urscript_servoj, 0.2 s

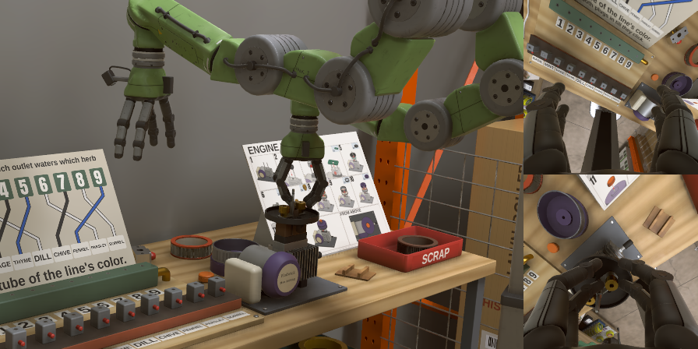R joints 12 -29 76 58 131 134 -92, 446 -273 191, 0 0 -100, -85 -52 0, 22, tips 18 -19 147, 18 19 146, -18 20 146, -18 -18 146. L joints -15 34 51 25 125 142 -122, 627 51 331, 0 0 -100, 14 -99 0, 126, tips 18 74 147, 18 -74 147, -18 -74 147, -18 74 147. Torso joints 846. Base. Camera -265 1408 635, 42 -88 -21, -90 -44 5
servoj([0.2063, -0.4978, 1.3249, 1.0132, 2.2850, 2.3302, -1.6121]) # right
rq_move(210) # right
set_thumb([0.018, -0.019, 0.147]) # right
set_index([0.018, 0.019, 0.146]) # right
set_middle([-0.018, 0.020, 0.146]) # right
set_ring([-0.018, -0.018, 0.146]) # right
servoj([-0.2638, 0.5897, 0.8912, 0.4379, 2.1754, 2.4708, -2.1283]) # left
rq_move(0) # left
set_thumb([0.018, 0.074, 0.147]) # left
set_index([0.018, -0.074, 0.147]) # left
set_middle([-0.018, -0.074, 0.147]) # left
set_ring([-0.018, 0.074, 0.147]) # left
set_torso([0.846])
set_base([0.000, 0.000, 0.0000])

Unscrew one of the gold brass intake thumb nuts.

servoj([0.2079, -0.4999, 1.3291, 1.0134, 2.2822, 2.3338, -1.6128]) # right
rq_move(209) # right
set_thumb([0.018, -0.019, 0.146]) # right
set_ring([-0.018, -0.022, 0.147]) # right
servoj([-0.2635, 0.5961, 0.8884, 0.4343, 2.1752, 2.4714, -2.1289]) # left
